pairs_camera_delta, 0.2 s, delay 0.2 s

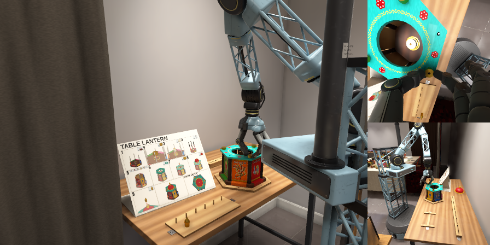R 310 140 1202, 1 98 22, 76 13 -64, 18, tips 0 -20 175, 30 94 176, 0 21 179, -30 97 176. Base. Camera 1377, -2 -98 -21

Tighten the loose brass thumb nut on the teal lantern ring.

position x=-1 y=+1 z=+0 rotation rx=-0.2 ry=+6.3 rz=+1.3 grip=-15 thumb thumb_x=+0 thumb_y=+5 thumb_z=-2 index index_x=+0 index_y=+0 index_z=+0 middle middle_x=+0 middle_y=-14 middle_z=-6 ring ring_x=+0 ring_y=-2 ring_z=+1 | base forward=+0 left=+0 turn_left=+0.0
